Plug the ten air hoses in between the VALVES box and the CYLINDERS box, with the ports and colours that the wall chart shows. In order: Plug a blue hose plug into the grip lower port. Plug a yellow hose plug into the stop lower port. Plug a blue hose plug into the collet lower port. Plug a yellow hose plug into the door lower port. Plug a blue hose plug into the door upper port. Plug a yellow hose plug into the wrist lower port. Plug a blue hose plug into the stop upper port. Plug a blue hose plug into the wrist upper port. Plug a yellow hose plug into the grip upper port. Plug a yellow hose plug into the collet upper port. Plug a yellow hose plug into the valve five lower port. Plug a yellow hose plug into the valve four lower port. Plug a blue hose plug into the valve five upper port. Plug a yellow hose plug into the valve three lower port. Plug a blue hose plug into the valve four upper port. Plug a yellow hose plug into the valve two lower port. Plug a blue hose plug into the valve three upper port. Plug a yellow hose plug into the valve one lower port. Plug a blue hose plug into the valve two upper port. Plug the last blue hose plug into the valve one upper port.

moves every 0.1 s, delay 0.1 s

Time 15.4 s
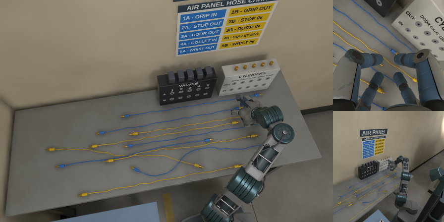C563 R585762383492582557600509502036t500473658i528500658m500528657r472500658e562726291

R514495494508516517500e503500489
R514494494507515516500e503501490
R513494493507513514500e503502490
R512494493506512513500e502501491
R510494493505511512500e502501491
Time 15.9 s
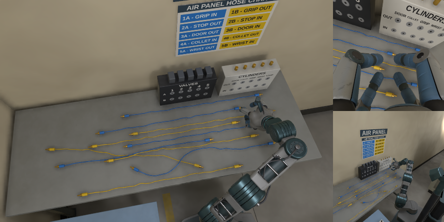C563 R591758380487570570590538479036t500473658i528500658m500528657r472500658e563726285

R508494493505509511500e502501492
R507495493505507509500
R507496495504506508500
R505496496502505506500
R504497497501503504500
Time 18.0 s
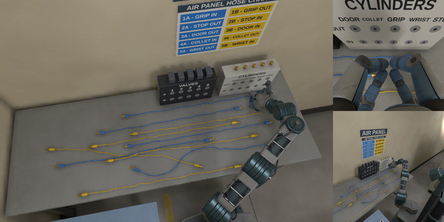C563 R607782416487573567579548462007t500489658i515500658m500515658r485500658e584743317

R506532534497500499500i494500500m500495500r506500500e512523530
R504525525t500504499i494500499m500495500r506500499
R501518516500501499500i492500499m500494500r508500499
R500509507t500506497i493500496m500495497r507500496
R500503502500500500500t500507496i492500495m500493496r508500495
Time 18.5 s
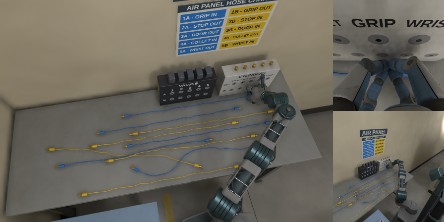C563 R610796430489577563579545459001t500491659i512500660m500511659r488500660e588751327

R500500500t500506497i492500496r508500496
Rt500506497i491500496r509500496
Ri492500496r508500496
hold
R501501500
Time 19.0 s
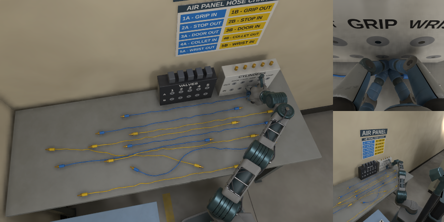C563 R610796430488577563579545460000t500491659i512500659m500510658r488500659e588751327

R500506500i493500496r507500496
R500510500t500505497
R500509500
R500506499
R500503496
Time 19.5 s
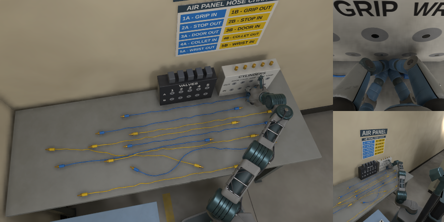C563 R610800430488577563579546460000t500491658i512500658m500510658r488500658e587752327

R501501492
R502500489t500512494i486500492m500487492r514500492
R503500487t500523486i469500479m500471480r531500479
R503500485t500532476i457500463m500459464r543500463
R503500485t500533476i456500462m500458463r544500462
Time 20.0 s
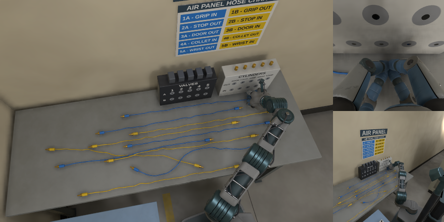C563 R611800424488576564579546460000t500493658i511500658m500508657r489500658e586750322

R502500485t500532476e497498489
R503499486e498499490
R501494490t500532476i456500462r544500462
R501488496t500531477i457500463m500460464r543500463
R501480499t500521484i468500475m500471476r532500475
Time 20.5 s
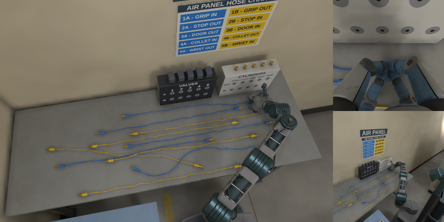C563 R612798418488576564579546460000t500493658i510500658m500508657r490500658e585748318

R500475500t500499495i493500492m500496493r507500492
R500482500t500485499i513500499m500516500r487500499
Rt500482500i516500500m500518501r484500500
Rt500484503
hold
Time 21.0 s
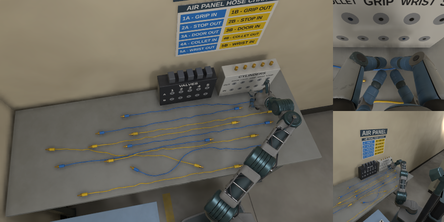C563 R612791418488577563579545460027t500476657i523500657m500523657r477500657e586746318

Rt500497501i503500501m500503501r497500501
R500498499500503500500
R501494498501508500500t500501499i499500500r501500500
R501490497502515500500t500501500i499500500r501500500
R503488498502522500500
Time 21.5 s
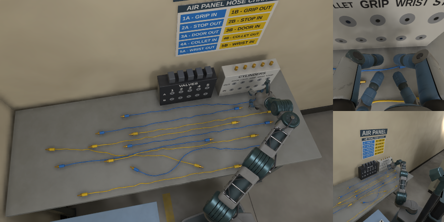C563 R613789418495576565574547451033t500474657i526500657m500526658r474500657e581744315

R504488499502526500500
R506489500502528499500
R507490501502529498500
R506491503502529498500e472507507
R507493505502529498500e476512516
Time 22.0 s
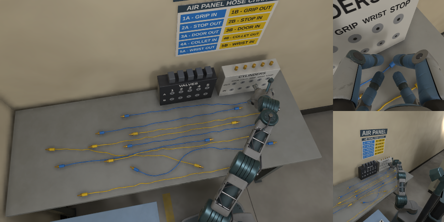C563 R617783418528573562543549424032t500475658i526500657m500526658r474500657e567743313

R508496506502529498500
R508500507502529497500
R507504507502529497500
R505508506501528497500
R504511504500525498500
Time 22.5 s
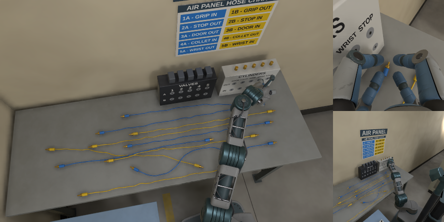C563 R621783421557570543502551414032t500475658i526500657m500526658r474500657e559750330

R502512503500520498500
R501510501500515498500
R500507500500510498500
hold
hold
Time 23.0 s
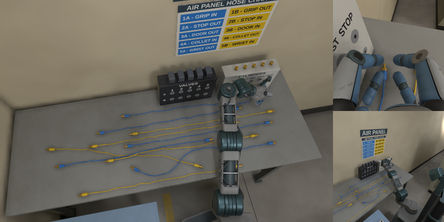C563 R622787421567568529483552416032t500475658i526500657m500526658r474500657e561754343

hold
hold
R500504502500494500500e495495486
R499508504499487500500e493491474
R497510504500483500500e494493469
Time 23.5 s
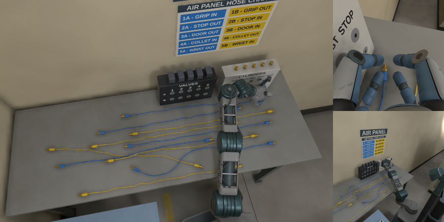C563 R622789422565568534490551415032t500475658i526500657m500526658r474500657e559752338

R498511505500482501500e498497469
R498515503500486501500e501498478
R498518501e500501488
R499517500
R500512500t500503500i498500500m500497500r502500500
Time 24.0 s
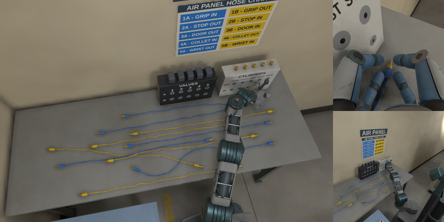C563 R621797424557569545506551414032t500475658i526500657m500526658r474500657e559752330

R500508500t500506500i495500500m500495500r505500500
R500505500m500495500
R500503500t500506500i495500500m500495500r505500500
R500503500t500506500i495500500m500495500r505500500
R500503500t500506500i495500500m500499500r505500500
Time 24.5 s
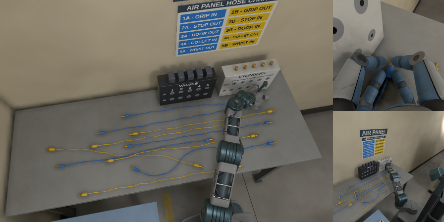C563 R621800424557569545506551414019t500483658i520500657m500520658r480500658e559753329

Rt500506500i495500500r505500500
Rt500506500i495500500r506500500
Rt500506499i495500500r507500499
Rt500506500i495500500r508500499
Rt500501500i499500500m500494500r503500499
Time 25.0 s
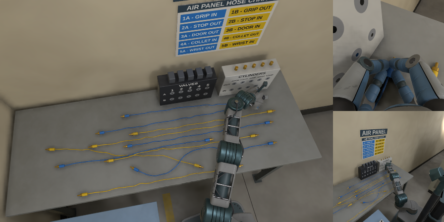C563 R621800424557568545506552415012t500491658i514500658m500522658r484500659e559753329

Rt500494499i502500499m500492499r501500498
Ri502500499m500491499
Rt500495499m500491497r502500497
Rm500492497
Rm500492497r505500497
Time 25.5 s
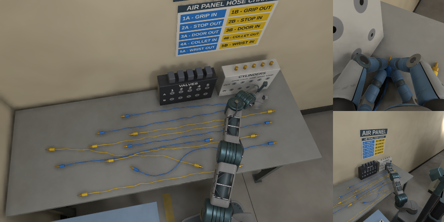C563 R621800424557568545506552415014t500485657i515500657m500518659r481500658e559753329

Rm500492496
Rm500491496r506500497
Rr507500497
Rm500491496
R500501500r508500497
Rm500490495r509500497
hold
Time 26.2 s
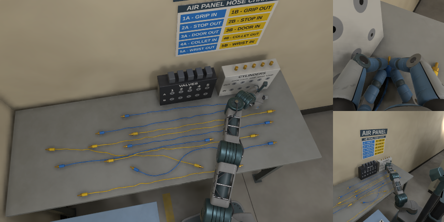C563 R621800424557569545506552414013t500485657i515500657m500517659r481500658e559753329

Rr510500497
Rm500489495
Rr511500496
hold
Rm500488494r511500495
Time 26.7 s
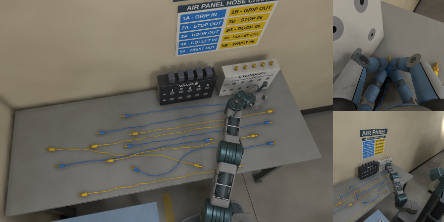C563 R621800424557569545506552414013t500485657i515500657m500517658r482500659e559753329

Rr512500495
hold
Rm500487493
R501499500r513500494
R501496500
R501492500m500486493
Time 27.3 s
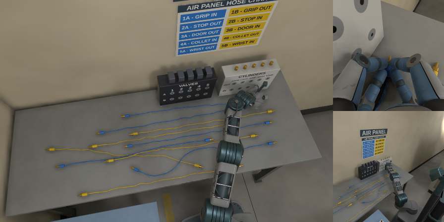C563 R621799424557569545506551414011t500485657i515500657m500515657r485500658e559753329

R500489500r511500494
R500488500500496500500
R499489499500492500500m500489495
R498489496500486500500
R495488494500479500500
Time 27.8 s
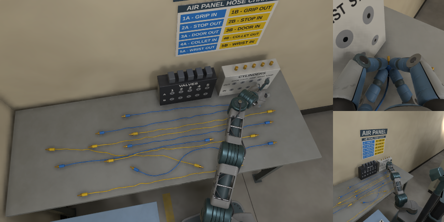C563 R621794423552569551516551415011t500485657i515500657m500515657r485500657e560749324

R493487492501474500500
R491488491501470501500
R489491491500469501500
R488493492500469501500r509500495
R487495496500468501500e529499495
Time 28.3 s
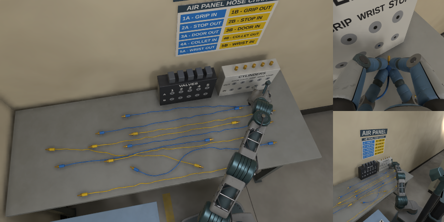C563 R614788420520568570555551434011t500485657i515500657m500515658r486500657e568742310

R487496499500468501500e533504505
R489499504500471501500e535508516
R491500509500475501500e536510521
R494502511500481501500r509500495
R497502510500486501500m500490495
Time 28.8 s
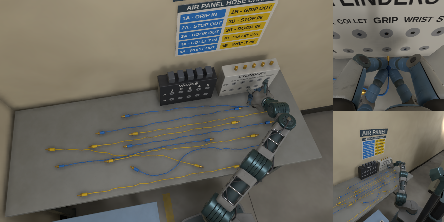C563 R608787422486569571579551466011t500485657i515500657m500515657r485500657e584745317

R499501506500492501500
hold
hold
hold
R500500500r509500496
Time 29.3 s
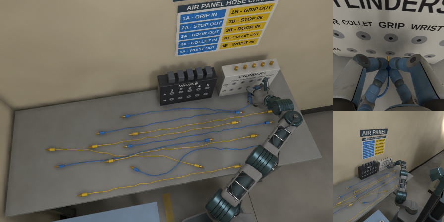C563 R608788424481569570581552472011t500485657i515500657m500515657r485500657e588746320

hold
Rm500491495
hold
R500501501501504500500
R499502501501509500500
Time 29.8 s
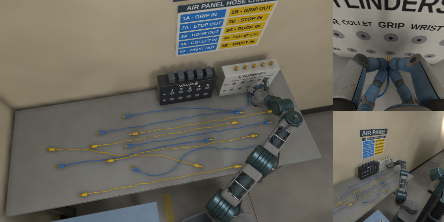C563 R608788424482568571580552470011t500485657i515500657m500515657r485500657e587746319

R498501501500509500500
R499500502
R501501504
R499500505m500492496r509500496
R499499506
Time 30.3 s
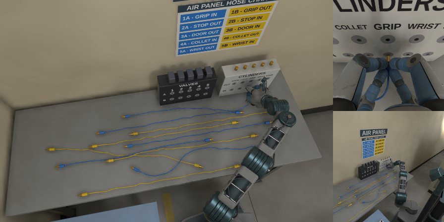C563 R607788426488568572577552464011t500485657i515500657m500515657r485500658e583746319

R499499506
R499500504
Rm500493496
hold
hold
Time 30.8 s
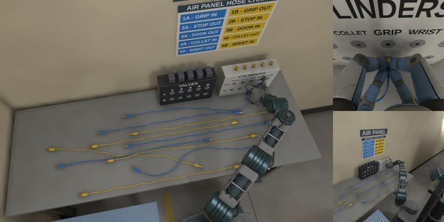C563 R607788427488568572577552464010t500485657i515500657m500514656r485500658e584746320

R500500501m500494497
Rr509500495
R500499502m500495498r508500495
R500499502m500502501r499500500
R500499503m500504502r496500501
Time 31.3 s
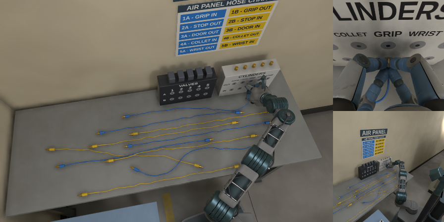C563 R607788428488568572577552464007t500485657i515500657m500511655r489500655e584746320

Rt500490500i510500500m500514502r486500502
R500500501t500488500i512500500m500515502r485500502
hold
hold
Rt500497501
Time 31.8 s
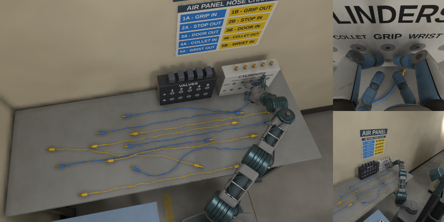C563 R607788428488568572577552464033t500475657i526500657m500527658r473500658e584746321

Rt500497501i503500501
hold
Rt500496501
Ri503500501
hold
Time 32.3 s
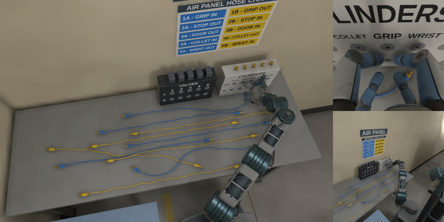C563 R607788428488568572577552464035t500474657i526500657m500527658r473500658e584746321

Ri503500501
Rt500496502
Ri503500501
R500496498
R500492494i503500501
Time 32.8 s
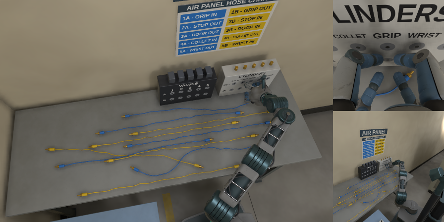C563 R607787428488568572577552464036t500472658i528500658m500527658r473500658e584746320

R502483486496500499500i501500500
R504474478492500499500t500501500i499500500
R505472477495500499500t500502499
R505478479501499500500e502490487
R504480475507499501500t500502499e497494478
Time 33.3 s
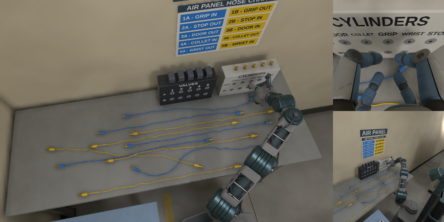C563 R609776418489572569578549462037t500472658i528500658m500527658r473500658e584740316

R506479469510499502500t500503500i497500500m500498500r502500500e494490470
R505481470509499502500t500505499i493500498m500494498r506500498e494488472
R504488478506499502500t500502500i498500500m500498500r502500500e499493482
R502494489503499501500
hold
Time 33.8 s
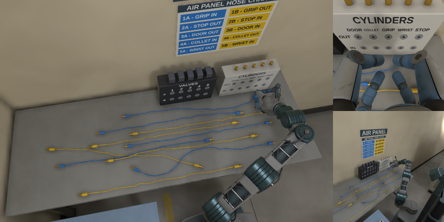C563 R611767406486561578577556470030t500475657i525500658m500524657r475500657e582736304

R500500500i501500500m500501500
hold
hold
R501493493
R503485485
R505479474
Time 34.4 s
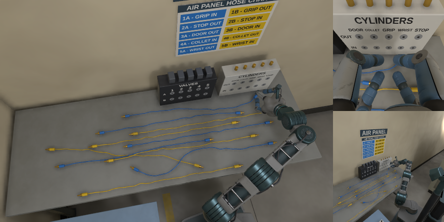C563 R611766404486561578577556470031t500475658i526500658m500525657r475500658e582734302

R506478470
R505482473
R504488481
R502494490
hold
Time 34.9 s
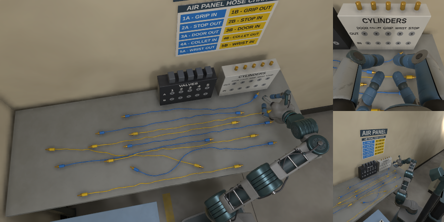C563 R614756391486561578577556470031t500475658i526500658m500525657r475500658e582730297

hold
hold
hold
R500506506499500500500t500505500i495500500m500495500r505500500
R500513513497500500500
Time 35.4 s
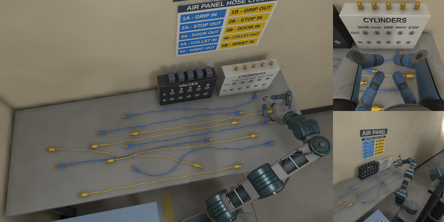C563 R614757392486562577577556470030t500476658i525500658m500525657r475500658e582731298

R499524522496500500500t500506500i495500500m500495500r506500500
R499533528495500499500t500506500i495500500m500495500r506500500
R497540532494500498500t500506500i495500500m500495500r506500500e503517521
R497542533494500498500t500506500i495500500m500495500r506500500e503519523
R496543532494500498500t500506500i495500500m500495500r506500500e502520525
